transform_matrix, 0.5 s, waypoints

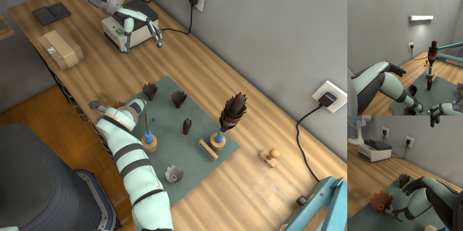R 469 -14 106, -8 43 -90, 98 19 0, 50, tips 13 8 104, 18 70 106, 3 71 105. L 565 41 288, -17 -59 -78, -96 28 0, 79, tips 13 7 104, 18 -84 106, 3 -85 105. Base. Camera 336 -392 764, 32 38 -87, 82 -57 5
right matrix: -0.172 0.981 -0.085 0.469 0.884 0.192 0.427 -0.014 0.436 -0.002 -0.900 0.106; gripper: 0.050; thumb: 0.013 0.008 0.104; index: 0.018 0.070 0.106; middle: 0.003 0.071 0.105
left matrix: -0.224 -0.959 -0.174 0.565 -0.752 0.284 -0.595 0.041 0.620 -0.002 -0.785 0.288; gripper: 0.079; thumb: 0.013 0.007 0.104; index: 0.018 -0.084 0.106; middle: 0.003 -0.085 0.105
base: 0.000 0.000 0.000

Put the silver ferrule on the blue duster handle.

right matrix: -0.171 0.982 -0.082 0.469 0.884 0.190 0.427 -0.016 0.435 0.000 -0.900 0.097; index: 0.018 0.071 0.106
left matrix: -0.224 -0.959 -0.174 0.565 -0.752 0.284 -0.595 0.041 0.620 -0.002 -0.784 0.288; thumb: 0.013 0.007 0.105; index: 0.018 -0.086 0.106
